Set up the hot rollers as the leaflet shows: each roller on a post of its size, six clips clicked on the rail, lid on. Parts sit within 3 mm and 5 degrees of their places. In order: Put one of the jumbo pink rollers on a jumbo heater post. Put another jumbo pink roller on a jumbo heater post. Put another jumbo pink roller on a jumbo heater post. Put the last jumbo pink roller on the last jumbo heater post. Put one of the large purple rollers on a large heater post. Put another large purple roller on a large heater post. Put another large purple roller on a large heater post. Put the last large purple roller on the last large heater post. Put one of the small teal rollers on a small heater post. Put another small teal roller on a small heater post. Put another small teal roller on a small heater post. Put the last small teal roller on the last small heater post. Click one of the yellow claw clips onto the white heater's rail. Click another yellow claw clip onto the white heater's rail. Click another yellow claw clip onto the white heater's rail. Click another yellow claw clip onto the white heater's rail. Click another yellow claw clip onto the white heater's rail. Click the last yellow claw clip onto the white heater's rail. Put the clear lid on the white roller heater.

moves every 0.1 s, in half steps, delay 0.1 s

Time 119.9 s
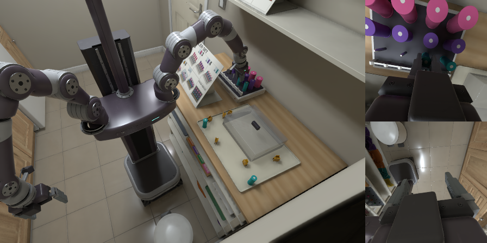C552 R377676291500600500414500450094e388571340 L590688483527596513544500410024e527587452

hold
hold
hold
L498486500
L498466500
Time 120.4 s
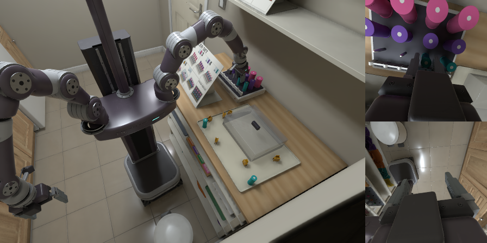C552 R377676291500600500414500450094e388571340 L590687483526596513544500410035e527587452

L499450490500496500500
L500444472498490502500
L499454444498480502503
L499472414498470502500
L494490395498464504500
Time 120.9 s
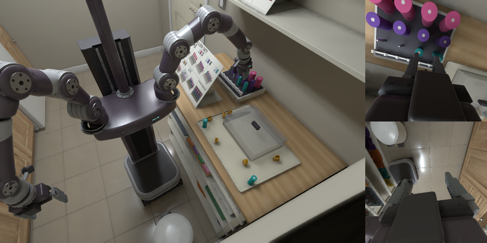C552 R377676292500600500414500450094e388571340 L590676472524596516556500417038e523580444

L488498389496462504500
L479500387496460504500
L470500388496460504500
L460500392494460504500
L450500397494460504500
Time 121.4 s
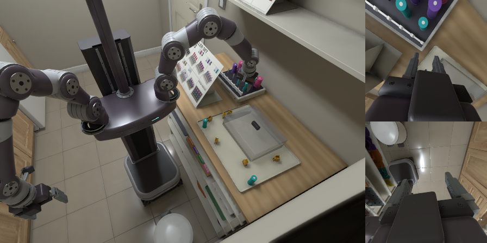C552 R377676291500600500414499450094e388571340 L584676443514597520582500442038e521577429

L440500402494460502500
L429502408494462502500
L419502417494462504500
L410502425494460504500
L404504432494460502500
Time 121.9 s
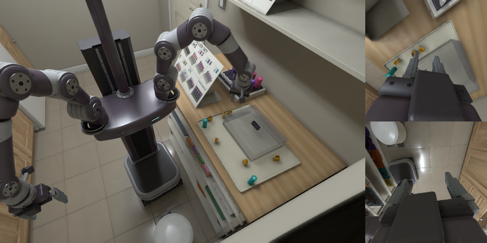C552 R377676291500600500414500450094e388571340 L565676420506598521597499475038e511573419

L399508442494460502500
L393514452492460504500
L390520460492460504500
L398532468494464502500
L407546475494468502500
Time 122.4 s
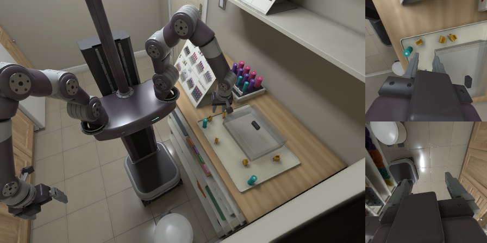C552 R377676291500600500414500450094e388571340 L538681408500598518600499509038e499570417

L431550482496476502500
L460544492496486502500
L482534497
L494520500498498502500
hold
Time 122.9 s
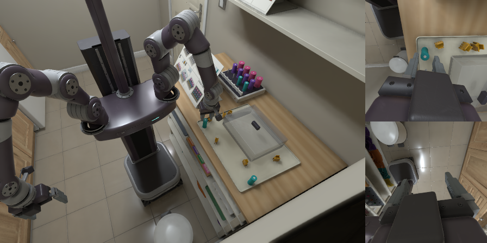C552 R377676291500600500414500450094e388571340 L528691405497599516598500521038e500573414

hold
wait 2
L500500502
L502500502
hold
hold
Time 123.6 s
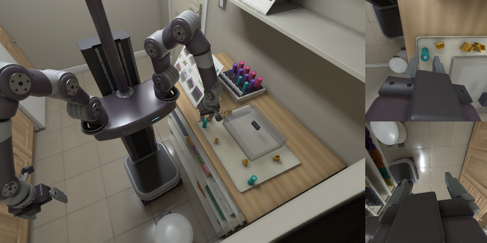C552 R377676291500600500414500450094e388571340 L529691405497599515598500521038e500573414

hold
L498506502
L496514504
Re500502500 L498526504e527508486
L498534502
L500530500
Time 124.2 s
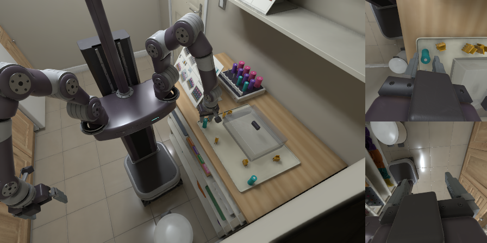C552 R377676291500600500414500450094e388571341 L528696405497599515598500521038e505575411

L500520502
L500508502
hold
hold
L500500502500500500462
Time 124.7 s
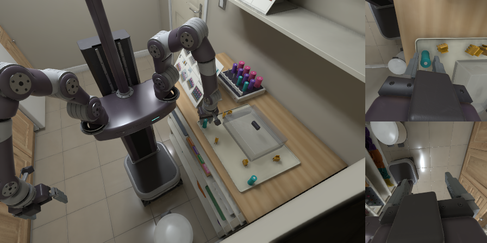C552 R377676291500600500414500450094e388571341 L528699405497599515598500521038e507577410

hold
hold
hold
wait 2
L500480502
L502456502
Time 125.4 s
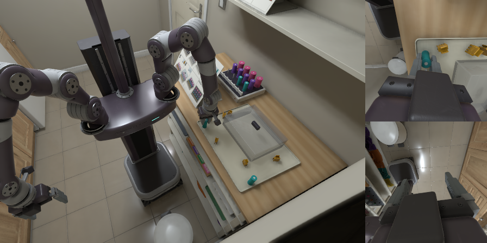C552 R377676291500600500414500450094e388571341 L528699406497599516598500521024e506576411

L516430509500504500500
Re500502500 L533414516500510502500e470454530
Re500504500 L557416527502518502500e484460529
L574432536502524500500
L588446545502528500500
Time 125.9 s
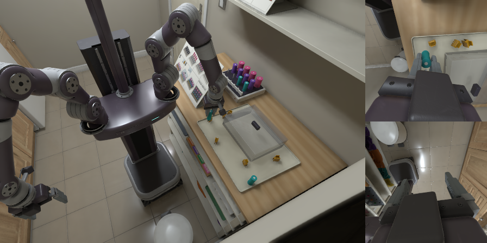C552 R376676291500600500414500450094e388572341 L537680409498599515599500512024e499567418

L593456552502530500500
L593466559502532498500
L590472567502534498500
L586478573502532498500
L582482579502532498500
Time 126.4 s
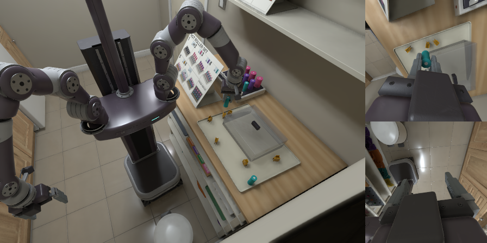C552 R377676291500600500414500450094e388572341 L558671421502599514599500487024e506567422

L573486586502534498500
L567488594502534498500
L556490597502532498500
L548494601502532498500
L538494608502534498500
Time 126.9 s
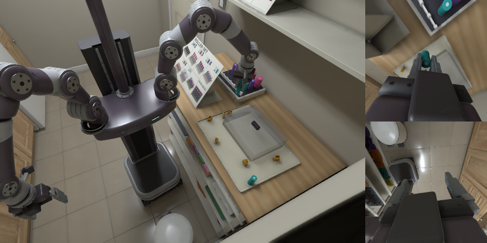C552 R377676291500600500414500450094e388572341 L578667446506599513590500456024e518572433

L530496610504534498500
L522498611504534498500
L512500611502532500500
L503502614502534500500
L497506612502532500500
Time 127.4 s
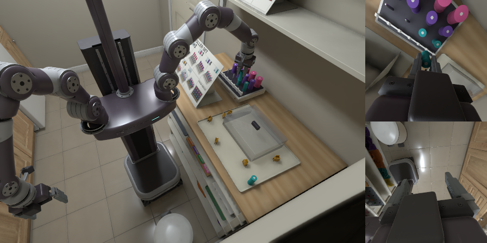C552 R377676291500600500414500450094e388572341 L584667475510599510572500431024e522577447

L492516604502530500500
L491524590502526498500
L493528560502518498500
L494526534502510500500
L495518512
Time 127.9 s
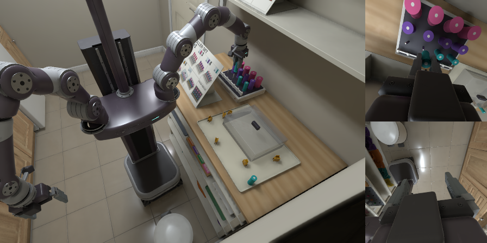C552 R377676292500600500414500450094e388572341 L583672496513599508555499417024e524583458

L498510504
hold
hold
hold
hold
hold
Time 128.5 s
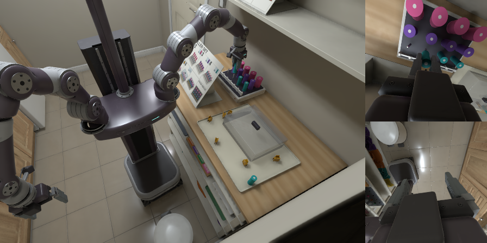C552 R377676292500600500414500450094e388571341 L583674497513599508555500416024e525584459

L496498498
hold
L498496498
hold
hold
L500508500
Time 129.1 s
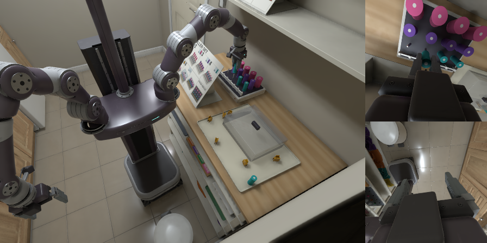C552 R377676292500600500414500450094e388571341 L583674497513599508555500416024e524584458

L502518500
L502526498
L500528498
L498538500
L498546500
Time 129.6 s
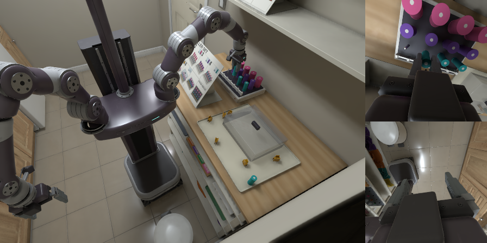C552 R377676291500600500414500450094e388571341 L583682497513599508555500416024e527587460

L500542500
L500530500
L498516500
hold
hold
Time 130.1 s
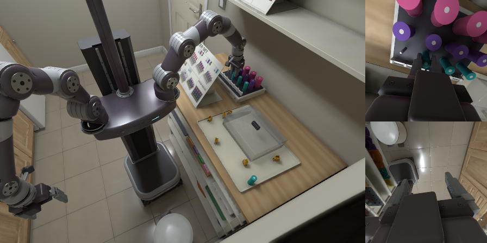C552 R377676292500600500414500450094e388571341 L583689497513599508555500416024e529590461

L498500498500500500511
hold
hold
hold
L500486500
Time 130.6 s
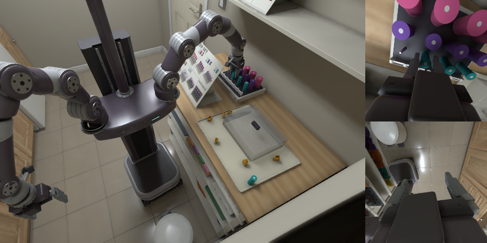C552 R377676292500600500414500450094e388572341 L583689497513599508555500416035e529590461

L500468500
L502450492500502500500
L507440476500506500500
L519446451500512498503
L531470422500518498500
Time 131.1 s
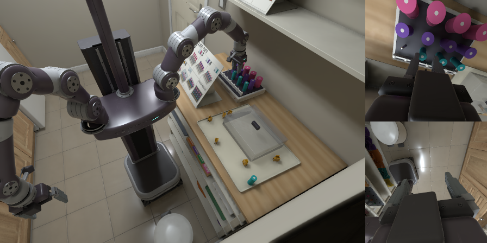C552 R377676292500600500414500450094e388571341 L585678494514599508552500415035e526586458

L538488402500522498500
L538496394500524498500
L536498392500526498500
L532498392500526498500
L528500389500526498500
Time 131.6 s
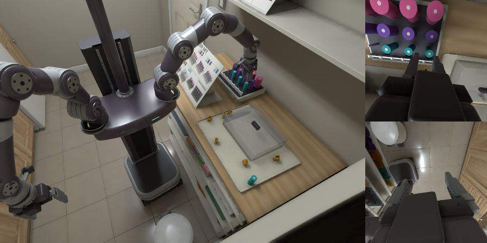C552 R377676291500600500414500450094e388571341 L595676465517598506531500405038e529582444

L525500387500526498500
L522500389498526496500
L519498387498526496500
L513498389498526498500
L511498388498526498500
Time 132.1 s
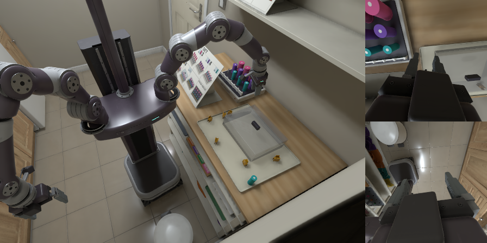C552 R377676291500600500414500450094e388571341 L601676435520598502509500400038e531581431

L507500388498526496500
L503498386498526496500
L499498386498526498500
L495498387498524498500
L491498385498526496500
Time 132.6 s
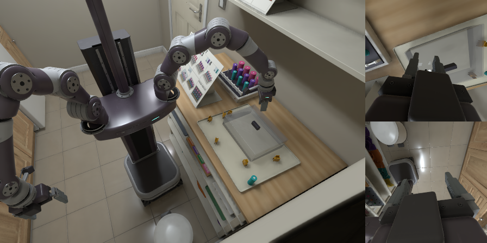C552 R377676291500600500414500450094e388571341 L601676405522597497486500401038e531582418

L487498387498526496500
L481498387498526498500
L476498390498526498500
L474500390496526498500
L470500390496526498500
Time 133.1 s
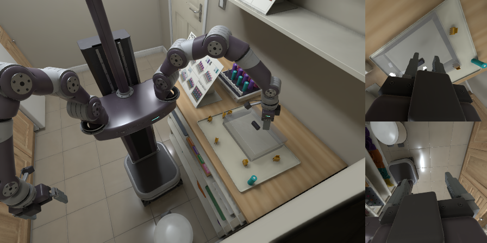C552 R377676291500600500414500450094e388571341 L597676376523597491463501407038e528583405

L466500392498526498500
L462500394498526498500
L458502393496526498500
L456506395496524498500
L454512397496524498500
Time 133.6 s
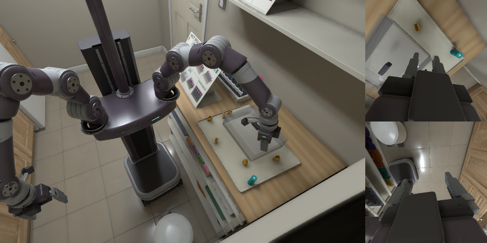C552 R377676291500600500414500450094e388571341 L586677348523596485443501418038e525586393

L452518399496526498500
L453532409498524500500
L457546419498522500500
L465552440496516500500
L480544469
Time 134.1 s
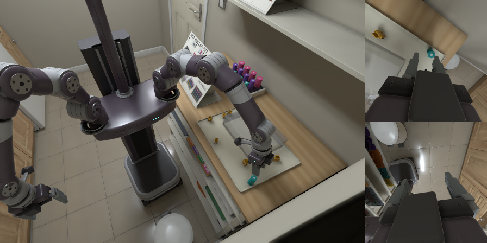C552 R377676291500600500414500450094e388571341 L575686325520596480428500430038e522594380

L493530490498504500500
L498516498
hold
L500502502
hold
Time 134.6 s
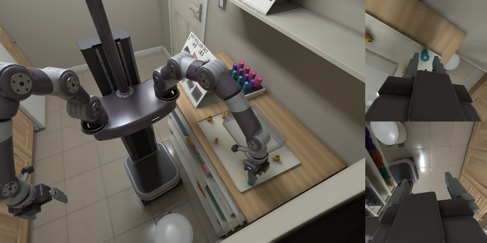C552 R377676291500600500414500450094e388571341 L574690323520596479427500432038e523597379

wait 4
L500498504
hold
L500498504
hold
hold
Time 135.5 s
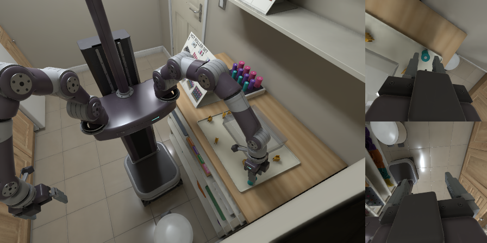C552 R377676291500600500414500450094e388571341 L574691324520596479427500431038e523597379

L500504502
L502512502
L502526500
L502534500
L500530502
L500518502
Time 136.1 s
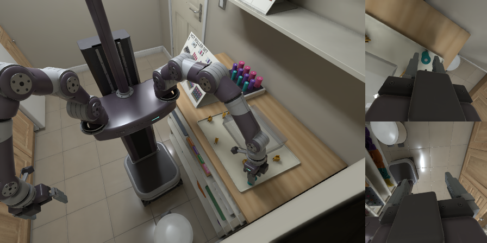C552 R377676291500600500414500450094e388571341 L575697324519596479427500431038e525601378

L498508502
hold
hold
L500498502500500500462
hold
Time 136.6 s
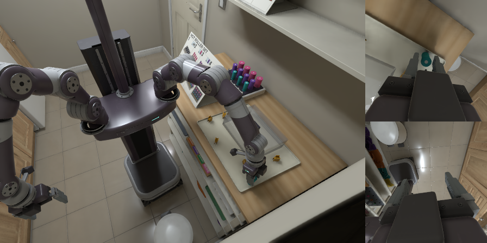C552 R377676291500600500414500450094e388571341 L575698324520596479427500431038e525602377

hold
hold
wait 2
L500480504
L500456506
L507426518500496500500
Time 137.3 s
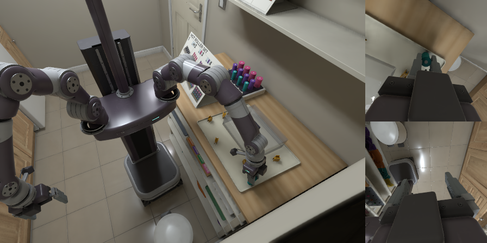C552 R377676291500600500414500450094e388571341 L575696324520596479427500431024e524599378

L516408535500492500500
L527412560500486500500
L534428578500480500500
L539444592502478500500
L542454601502476500500
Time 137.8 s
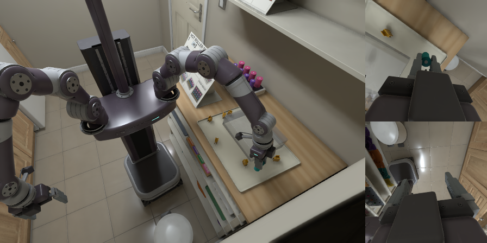C552 R377676291500600500414500450094e388571341 L581676337522595480435499424024e522586390

L540464607502474500500
L538472610502474500500
L536478612502474500500
L533482614500474500500
L529486614500474500500
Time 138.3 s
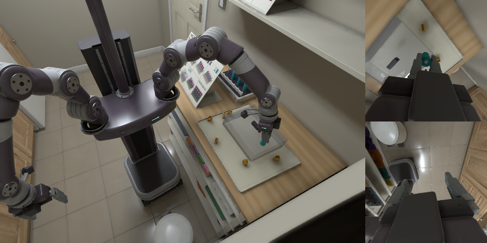C552 R377676291500600500414500450094e388571341 L590669361526596485452500412024e522580401

L525490616502474500500
L521490615502474500500
L519494615502474500500
L515494617502472500500
L511498619502472500500
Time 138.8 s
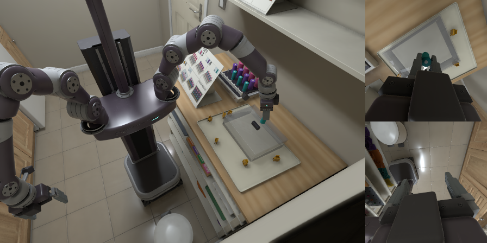C552 R377676291500600500414500450094e388571341 L597666391528596491473499404024e523576413

L507498617502474500500
L505498618502474500500
L501498620502474500500
L497498620502474500500
L493498620502472500500
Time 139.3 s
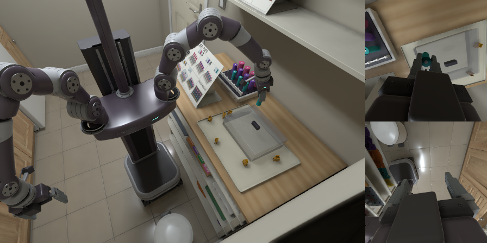C552 R377676291500600500414500450094e388572341 L599666424529596499499499400024e522575427

L489498618502472500500
L485500617502474500500
L481500617502474500500
L479498617502474500500
L475498617502474498500
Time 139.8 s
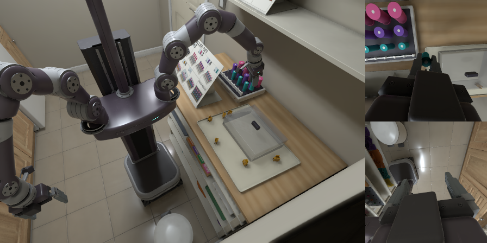C552 R377676291500600500414500450094e388572341 L596666454528596506522499402024e521575438

L471498615502474500500
L469498612502472500500
L465498612502472500500
L461500614502474500500
L460500610502474500500
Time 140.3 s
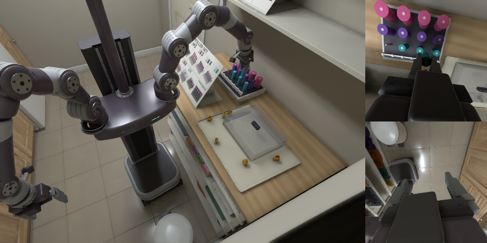C552 R377676291500600500414500450094e388572341 L588666483526596512545499411024e519576450

L458504608502474500500
L458514604502476500500
L461524590502478500500
L470528562502484500500
L484526533502492500500
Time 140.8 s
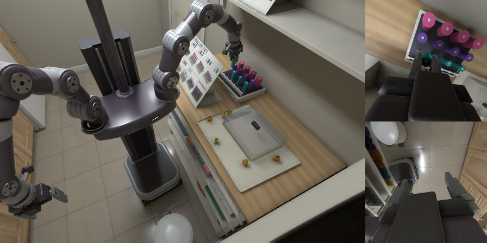C552 R377676292500600500414500450094e388572341 L578670509523596517562499422024e518581461

L493518514502496500500
L498510502
L498502500
hold
hold
